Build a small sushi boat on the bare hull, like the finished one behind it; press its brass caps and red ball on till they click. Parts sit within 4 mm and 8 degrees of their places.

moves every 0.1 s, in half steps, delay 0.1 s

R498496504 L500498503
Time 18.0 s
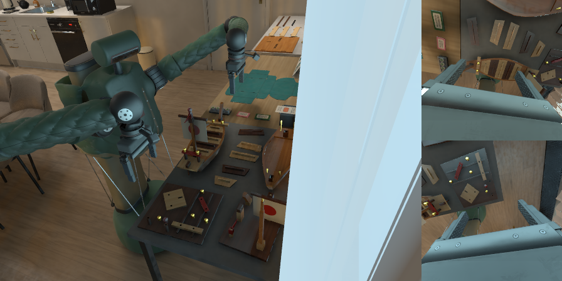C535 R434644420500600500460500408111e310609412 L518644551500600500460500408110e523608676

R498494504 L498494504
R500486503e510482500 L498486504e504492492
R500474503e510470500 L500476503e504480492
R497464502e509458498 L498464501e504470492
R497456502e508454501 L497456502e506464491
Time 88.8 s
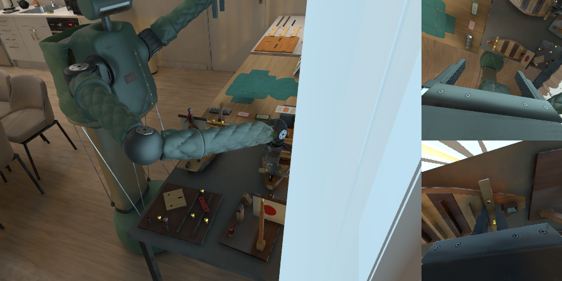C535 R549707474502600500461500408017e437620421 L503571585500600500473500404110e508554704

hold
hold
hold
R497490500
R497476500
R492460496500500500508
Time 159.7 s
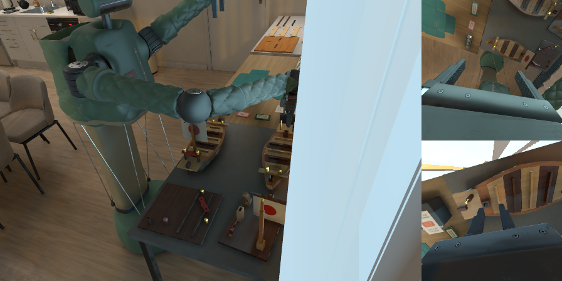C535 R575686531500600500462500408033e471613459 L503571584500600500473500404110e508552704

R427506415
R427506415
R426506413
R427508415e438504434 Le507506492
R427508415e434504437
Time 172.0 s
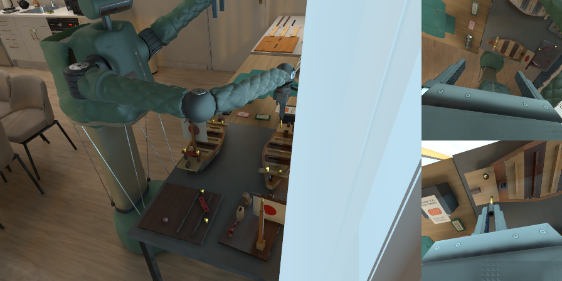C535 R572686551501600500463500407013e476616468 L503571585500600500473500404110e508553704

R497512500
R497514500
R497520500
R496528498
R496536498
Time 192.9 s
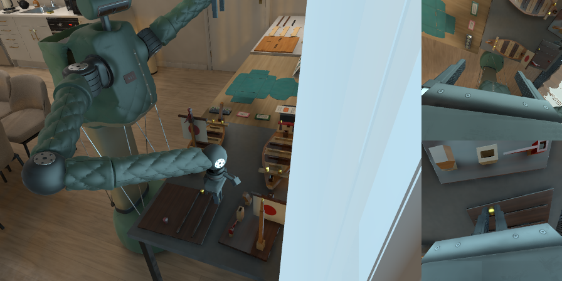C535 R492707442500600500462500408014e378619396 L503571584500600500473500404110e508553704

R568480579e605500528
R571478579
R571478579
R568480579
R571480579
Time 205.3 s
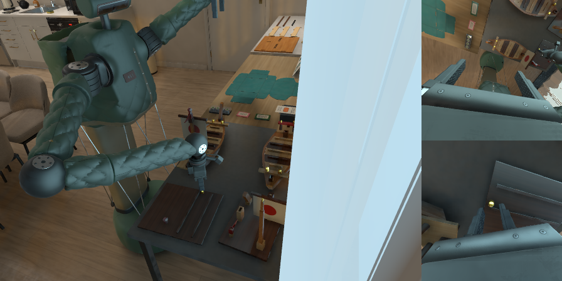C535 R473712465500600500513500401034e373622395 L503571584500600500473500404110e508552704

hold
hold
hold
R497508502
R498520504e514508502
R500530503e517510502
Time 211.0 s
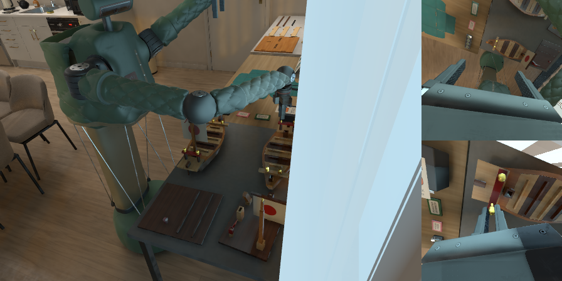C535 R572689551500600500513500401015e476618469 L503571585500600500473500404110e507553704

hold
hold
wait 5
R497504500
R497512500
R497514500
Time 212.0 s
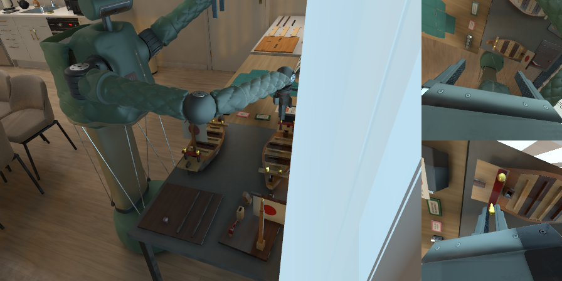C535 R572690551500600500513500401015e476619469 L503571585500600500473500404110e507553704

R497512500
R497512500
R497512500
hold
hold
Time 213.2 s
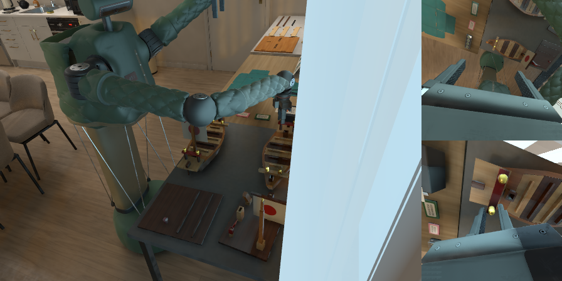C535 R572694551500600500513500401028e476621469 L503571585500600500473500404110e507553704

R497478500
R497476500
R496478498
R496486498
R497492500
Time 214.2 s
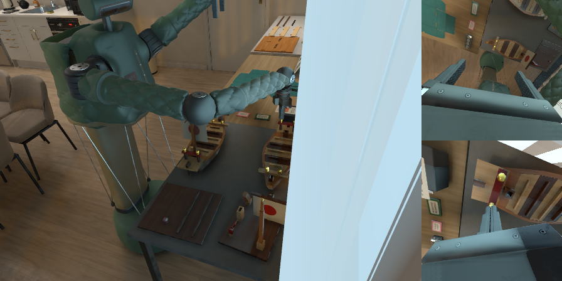C535 R572689551500600500513500401000e476619468 L503571585500600500473500404110e507553704

R497500500
R497502500
R497504500
R499502498
hold
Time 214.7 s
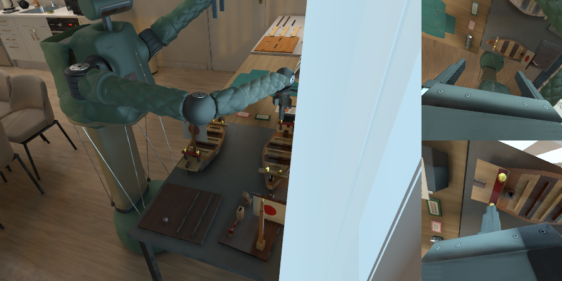C535 R572690551500600500513500401000e476620469 L503571585500600500473500404110e507553704

R497502500
hold
hold
hold
R496508498
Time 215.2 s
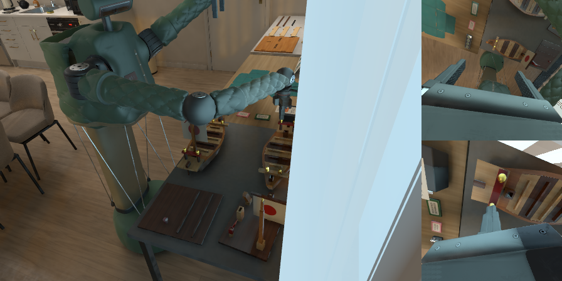C535 R572690551500600500513500401000e476620469 L503571585500600500473500404110e508553704

R496516498
R496522498
R497526500
R497526500498500501500
hold
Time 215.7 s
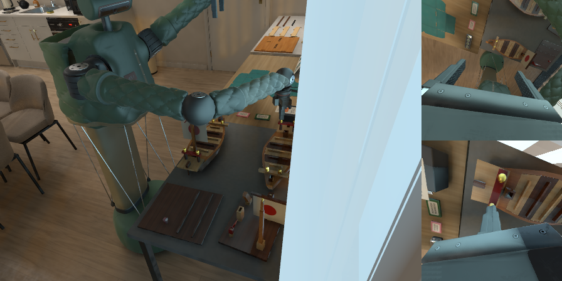C535 R572690551501600500513500401000e476620469 L502571585500600500473500404110e508553704

hold
hold
R496514498
R496498495500500500530
R493472480
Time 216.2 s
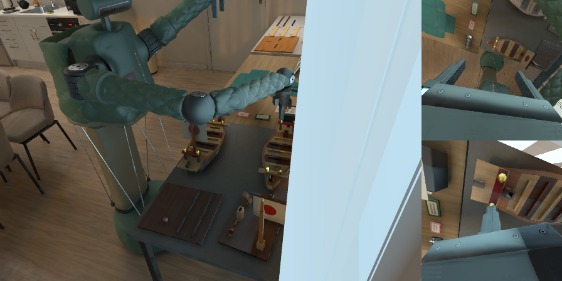C535 R572690551500600499513499401000e477620470 L503571585500600500473500404110e508554703

R484446459502502499500
R473438435502506499500
R465448411500508500500
R465462398500510500500
R467472397500510500500e456490436
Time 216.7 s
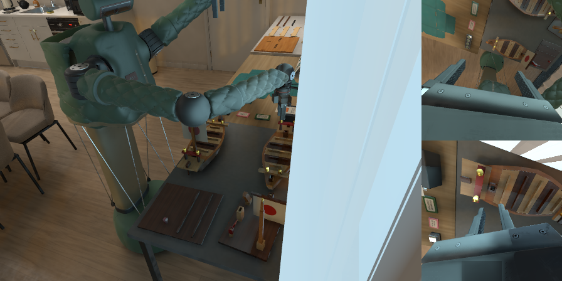C535 R568680538500600500510500400031e470614457 L503571584500600500473500404110e507553703

R468480399501512502500e460490440
R469480400501512502500
R467478397500512500500
R466474400500512500500
R465474398500514500500
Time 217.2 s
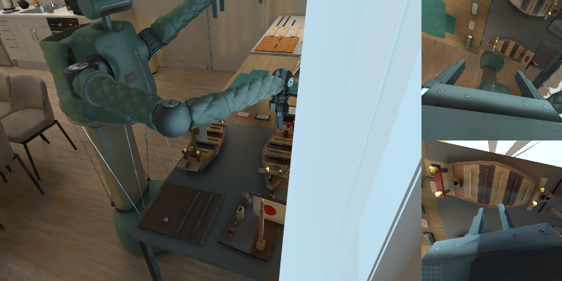C535 R560674511501600500499500400031e455610438 L503571585500600500473500404110e507553704

R466476395498514501500
R466478400498512501500
R468478401500512500500
R468478399500512500500
R467478397500512500500e453492465
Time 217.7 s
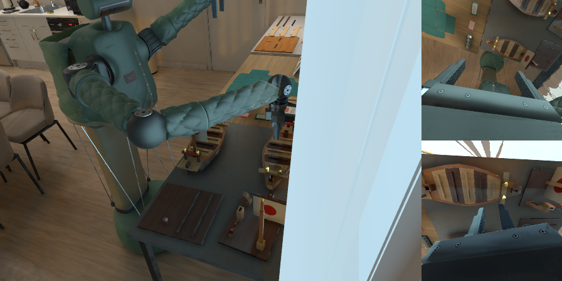C535 R551668483500600500487500401031e439607423 L503571585500600500473500404110e507553704

R466476395500514500500
R465476398500514500500
R466478400500512500500
R468478399500512500500
R468476399500512500500
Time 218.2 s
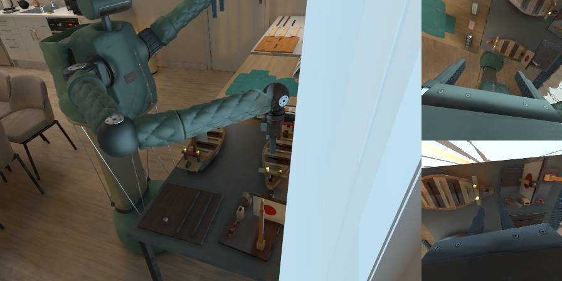C535 R542663456500600500475500403031e423605412 L503571584500600500473500404110e507553704

R468476399500514500500
R468478401498512501500e465494484
R466478400498512501500e466492485
R468476401500512500500e470496487
R468476401500512500500
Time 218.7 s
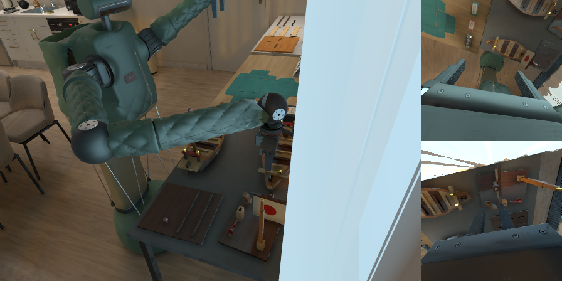C535 R534657428500600500464500407031e409603405 L503571584500600500473500404110e507553704

R468478401500512500500
R470484407499510498500
R474494419497506500500
R479502436498504501500
R485510461
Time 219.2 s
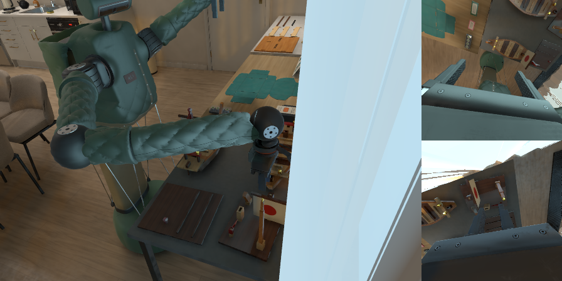C535 R526654402501600500455500411031e399603401 L503571584500600500473500404110e507553704

R493512485
R498506497
hold
R498496504
hold
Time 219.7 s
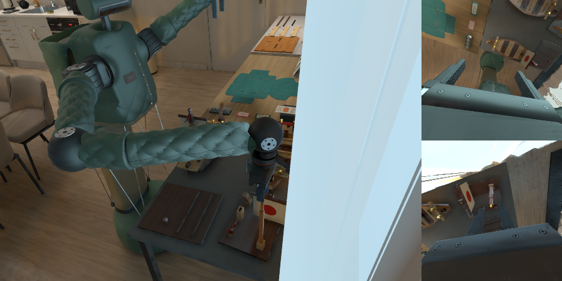C535 R524656396500600500454500411031e397604400 L503571584500600500473500404110e508553704

hold
hold
R501496504
R500496507
hold
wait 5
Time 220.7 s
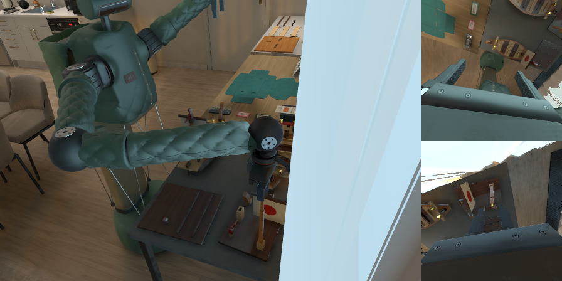C535 R525656396500600500454500411031e397604400 L503571584500600500473500404110e507553704

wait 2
R500506503
R498518501
R498534501
R498544501e519516505
R498552501
R498550501
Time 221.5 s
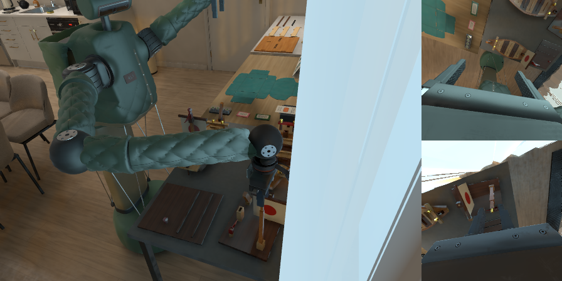C535 R525664396500600500454500411031e397606400 L503571584500600500473500404110e508553704

R498552504
R498546504
R498534504
R498518501
hold
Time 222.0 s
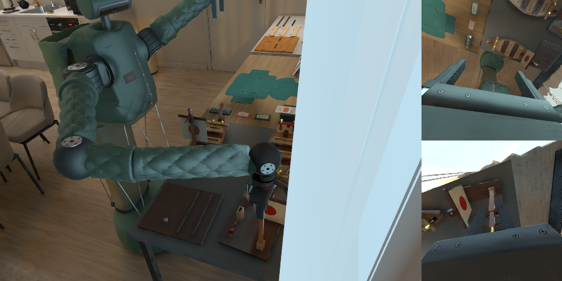C535 R525677396500600500454500411031e397611400 L503571584500600500473500404110e508553704

hold
R498496504500500500470
hold
R500496503
hold
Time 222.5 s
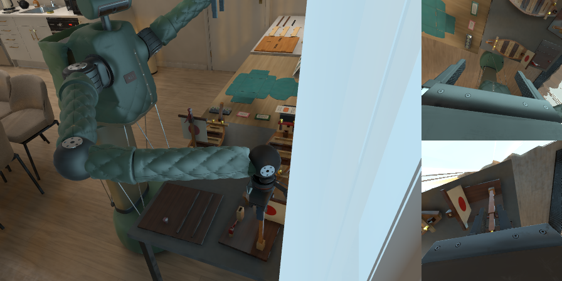C535 R524678396500600500454500411014e397612400 L503571584500600500473500404110e508553704

hold
hold
R498484501
R498468501
R498448504
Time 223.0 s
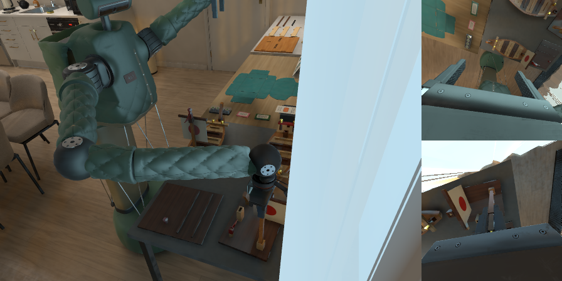C535 R525677396500600500454500411011e398612400 L503571584500600500473500404110e508553704

R499432506
R502410509
R503394518e520460510
R509392531
R514398545
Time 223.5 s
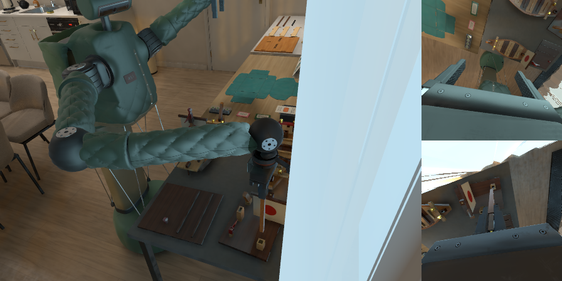C535 R525655398500600500454500411011e397604400 L503571584500600500473500404110e507553704

R520408563
R524424575500498500500
R528440587
R533452596500498500500e559476528
R535466602500496500500
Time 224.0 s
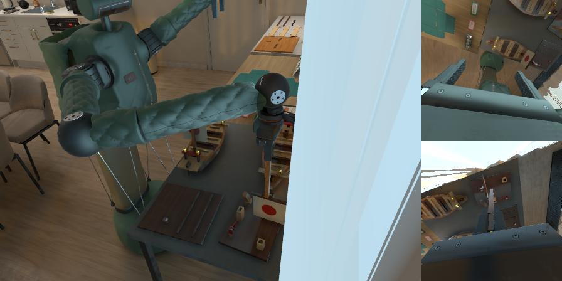C535 R532635417500600500455500411011e405595404 L503571584500600500473500404110e507553704

R534478605
R534492605500498500500
R534496605
R536502606
R533508603502498499500e568502539
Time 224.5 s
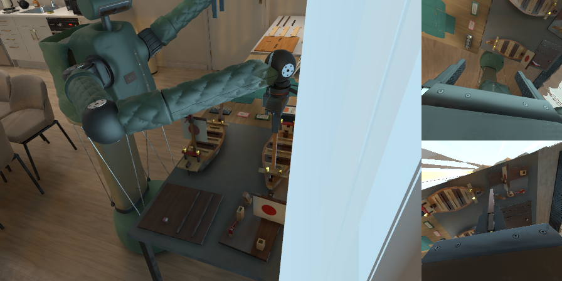C535 R542632445500600499457499410011e419592411 L503571584500600500473500404110e507553704

R533512603e567500542
R532514604500498500500
R533518603500498500500
R534518600
R535518602502498499500
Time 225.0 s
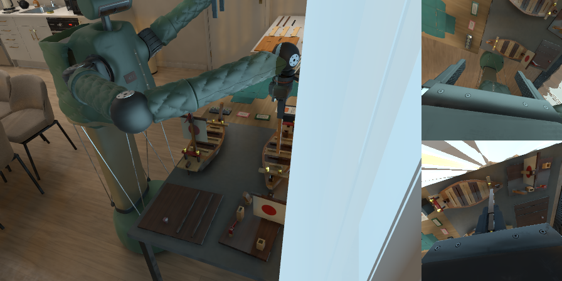C535 R552636473500600500459500409011e435591421 L503571585500600500473500404110e507553704

R533518603
R532520601500498500500
R532518599e567510565
R532518601500498500500e569508571
R532518601e570514575
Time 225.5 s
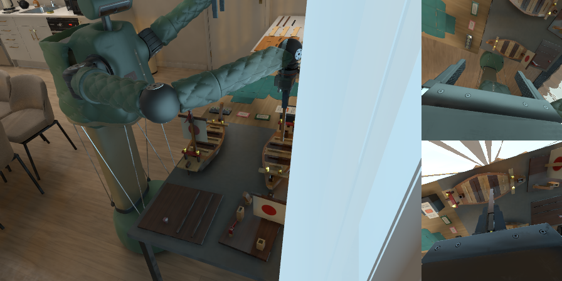C535 R562642501500600500460500408011e451593435 L503571585500600500473500404110e507553704

R532518599502498499500e564518574
R533520603
R532520599500498497500
R530524593
R525528579
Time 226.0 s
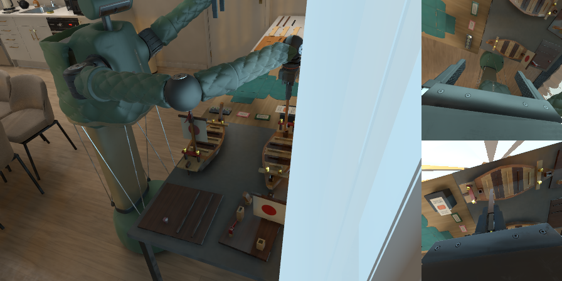C535 R572649528500600500462500408011e466595453 L503571585500600500473500404110e507553704

R518528559500500500500
R508524534
R501518514
R498508501
hold
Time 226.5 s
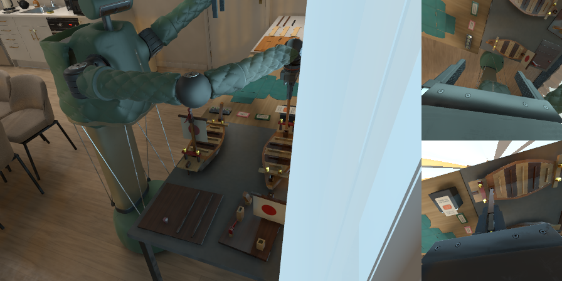C535 R576656540500600500462500408011e473599464 L503571585500600500473500404110e508553704

hold
hold
hold
hold
R495498496
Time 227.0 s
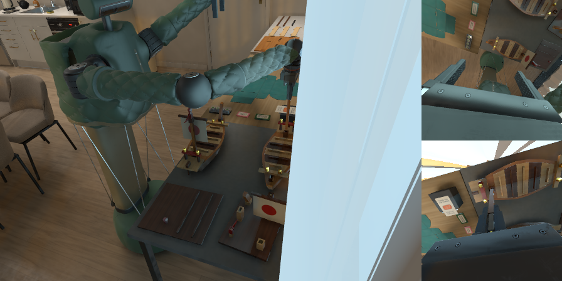C535 R576656540500600500462500408011e474600465 L503571585500600500473500404110e507553704

R494498495
hold
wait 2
R497496500
hold
hold
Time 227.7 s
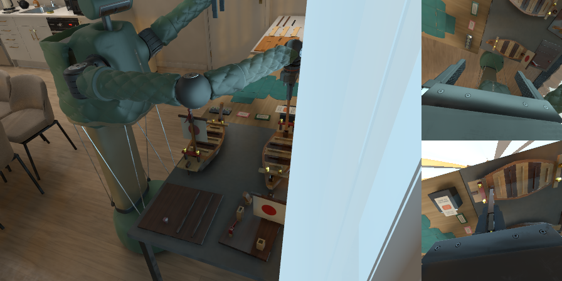C535 R576656539500600500462500408011e473600464 L503571585500600500473500404110e508553704

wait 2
R496502498
R494508499
R494510499
R496508498
R498508497
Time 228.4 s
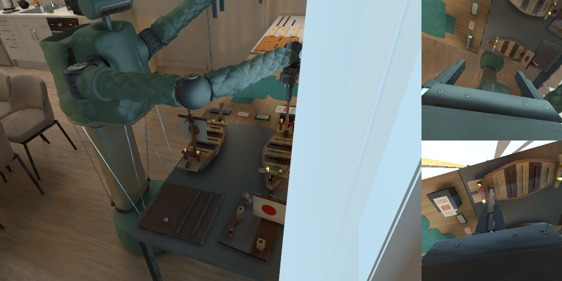C535 R575658539500600500462500408011e473601464 L503571585500600500473500404110e508553704

R497504500
R497502500
hold
hold
hold
